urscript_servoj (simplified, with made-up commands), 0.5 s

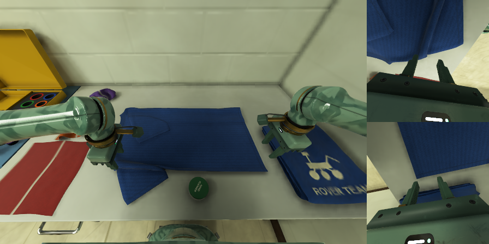R joints 76 71 -69 128 121 -114 2, 393 -311 908, -1 0 -100, 100 1 -1, 47. L joints 87 54 -83 137 126 -126 37, 355 224 909, -1 14 -99, -100 -2 1, 48. Torso joints 269. Base. Head 0 49. Camera 173 0 1301, 66 0 -75, 0 -100 0
right: servoj([1.3263, 1.2465, -1.2008, 2.2261, 2.1048, -1.9901, 0.0271])
right: rq_move(146)
left: servoj([1.5239, 0.9415, -1.4487, 2.3853, 2.1954, -2.1973, 0.6511])
left: rq_move(143)
set_torso([0.269])
set_base([0.000, 0.000, 0.0000])
set_head([-0.0005, 0.8492])

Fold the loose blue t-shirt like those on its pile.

right: servoj([1.1859, 1.2489, -1.2254, 2.2309, 1.9048, -1.8481, -0.0382])
left: servoj([1.4582, 0.7297, -1.6258, 2.4240, 2.0765, -2.2432, 0.9553])
left: rq_move(150)
set_head([-0.0019, 0.8490])
